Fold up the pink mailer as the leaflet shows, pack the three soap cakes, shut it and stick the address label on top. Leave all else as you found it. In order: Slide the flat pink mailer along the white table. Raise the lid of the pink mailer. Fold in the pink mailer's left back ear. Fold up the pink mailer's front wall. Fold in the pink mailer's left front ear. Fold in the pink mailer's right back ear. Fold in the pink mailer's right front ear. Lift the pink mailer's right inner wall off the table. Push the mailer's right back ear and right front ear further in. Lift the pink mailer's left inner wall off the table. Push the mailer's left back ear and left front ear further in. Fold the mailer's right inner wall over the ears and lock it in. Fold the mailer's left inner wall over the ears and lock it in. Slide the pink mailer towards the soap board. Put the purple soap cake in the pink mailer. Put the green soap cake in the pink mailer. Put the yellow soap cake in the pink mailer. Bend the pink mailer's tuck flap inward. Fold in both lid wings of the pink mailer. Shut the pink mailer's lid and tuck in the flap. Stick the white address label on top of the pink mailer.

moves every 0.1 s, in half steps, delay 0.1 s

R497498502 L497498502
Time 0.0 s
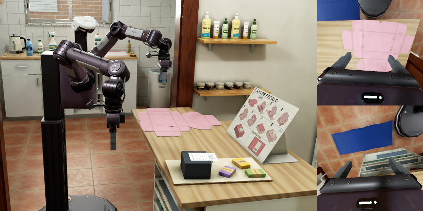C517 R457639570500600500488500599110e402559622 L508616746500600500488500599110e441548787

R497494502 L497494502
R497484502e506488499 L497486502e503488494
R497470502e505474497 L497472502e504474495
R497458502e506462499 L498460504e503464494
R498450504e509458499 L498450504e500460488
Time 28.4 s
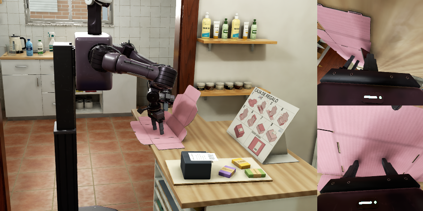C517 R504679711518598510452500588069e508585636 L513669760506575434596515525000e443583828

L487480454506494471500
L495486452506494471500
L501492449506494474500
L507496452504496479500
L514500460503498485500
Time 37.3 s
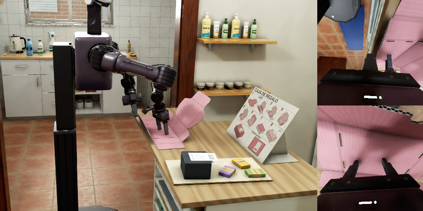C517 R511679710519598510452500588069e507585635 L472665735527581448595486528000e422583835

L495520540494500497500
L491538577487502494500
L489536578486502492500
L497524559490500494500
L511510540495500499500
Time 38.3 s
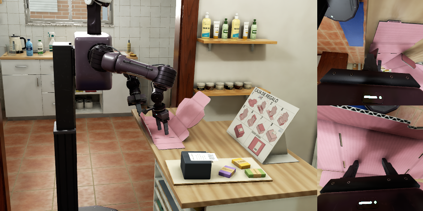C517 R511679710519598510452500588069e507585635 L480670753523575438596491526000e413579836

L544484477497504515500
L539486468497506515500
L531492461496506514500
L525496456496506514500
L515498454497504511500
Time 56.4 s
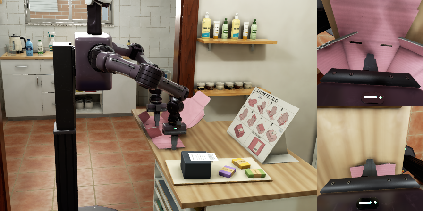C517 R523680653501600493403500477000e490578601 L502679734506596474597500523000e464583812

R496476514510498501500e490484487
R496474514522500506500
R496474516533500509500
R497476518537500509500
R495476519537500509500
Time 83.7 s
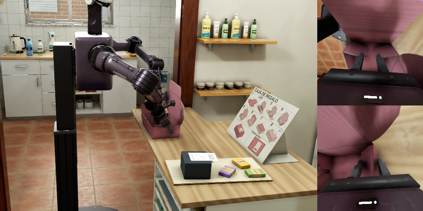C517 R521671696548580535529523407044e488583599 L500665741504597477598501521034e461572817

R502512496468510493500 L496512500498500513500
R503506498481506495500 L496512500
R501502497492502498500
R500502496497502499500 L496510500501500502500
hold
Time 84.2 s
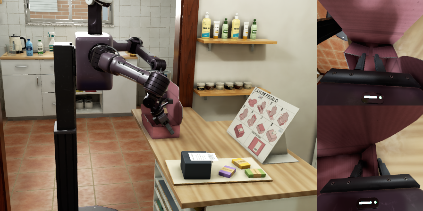C517 R521673696554583514524500403042e498588614 L500665741498597476598507520026e462573815

hold
R504504491499498503471
R508508482498498504460
R507504484498500501460
R503500494500500500460
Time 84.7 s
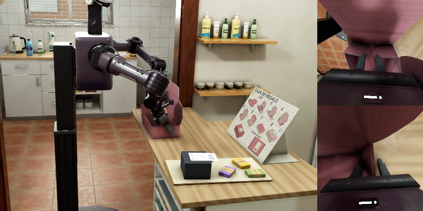C517 R523674693553584513524500403042e497587611 L500665741498597476598507520026e462573815

R501500497500500500461
hold
hold
hold
hold
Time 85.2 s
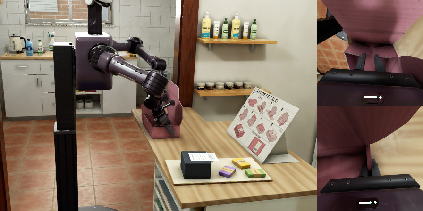C517 R523674692553584514524500403008e496587611 L500665741498597476598507520026e462573815

hold
R499510505501498497500
R499518505503498494500
R499524505503500489500
R498530504503500489510
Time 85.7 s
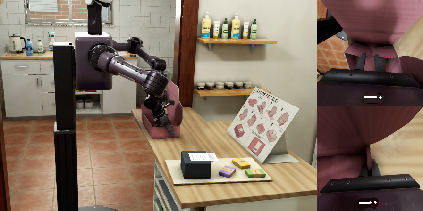C517 R523674692554583514524500403009e496587610 L500665741498597476598507520026e462573815

R496530505503500494505
R495530503
hold
hold
hold
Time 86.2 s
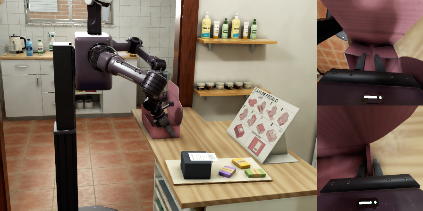C517 R523675693555582515524502403019e495587609 L500665741498597476598507520026e462573815

R499522503497498490500
R499528503494498494500
R499534503493498500500
hold
R505526504
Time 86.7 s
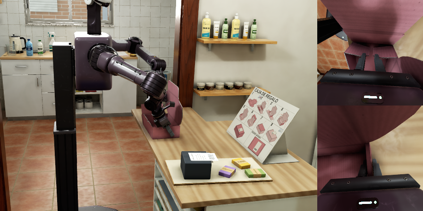C517 R522676692549586514524502403014e496588611 L500665741498597476598507520025e462573815

hold
hold
R505518504
R505514504498500489497
R505512504 L497502502
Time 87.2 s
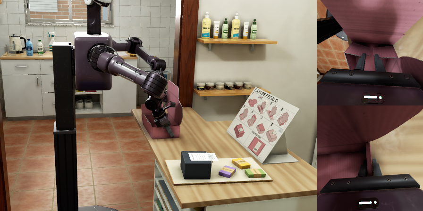C517 R522677692549586513524501403014e496588611 L500665741498597476598507520025e462573815

R506510506 L497494502
R506508506 L497480502
L498468501
R506510506502500492500 L505470497
L515478494500498500495
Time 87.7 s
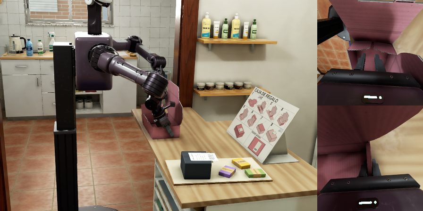C517 R522676692550586512525500403011e496588611 L500660742497597476598508520026e462571816

L529484490501496502500
L541486488500496504494
R505512504 L552490491497498511500e534486462
L558492497495500519500e540490454
L552496502496502521500e540498449
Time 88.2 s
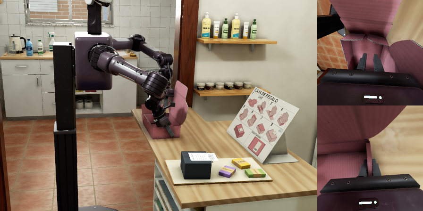C517 R522676692550586512524500403011e496588611 L512656739490596474596516523020e469568807

L537498504496504516500e532498459
L520496507
L505496513500504500507
L490492519502504492500
L477488525504504484514
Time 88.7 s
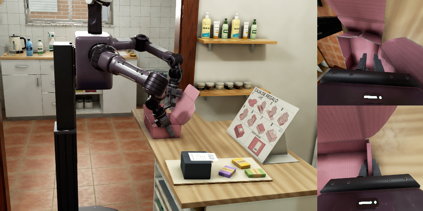C517 R523676692550586512523500403012e496588612 L517655741483595473595523520020e473567802

L470486529504506479500
L467486531505508476519
L463484535507508473500
L459482537508510470506
L460482539508514470500
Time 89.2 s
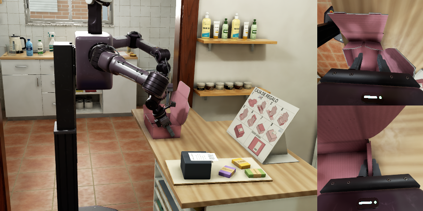C517 R523676692550586512523500403012e496588612 L507651751507598480599496513049e457564820

L466486541506518474500
L475492540503522477500
L482496540500526484500
L486500540499532487500
L489500541499534487500
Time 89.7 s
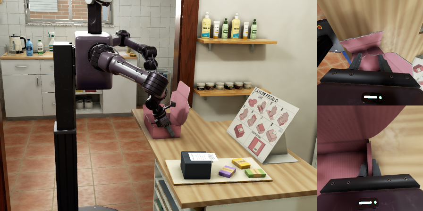C517 R523676692550586512524500403012e496588612 L501648761521595479597477493049e442564829

L489500541499534487500
L488500539499532487500
L488500539499532487500
L490500538501532486500
L491502537500532484500
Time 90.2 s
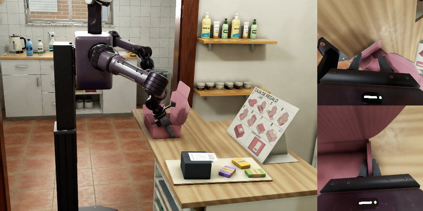C517 R523676692550586512524500403012e496588611 L498648773526592471586464464049e424567835

L492506535500532484500
L495510531502530483500
L497514527502530483500
L499520522502530483500
L501526518503530482500
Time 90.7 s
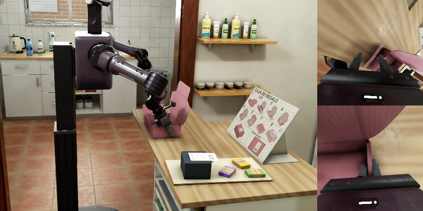C517 R523676692550586512524499403012e496588612 L497652782531587462562451439049e409569837

L505530516503528482500
L506532510502528480500
L506536510502530480500
L506536510502528480500
L508536509504528479500
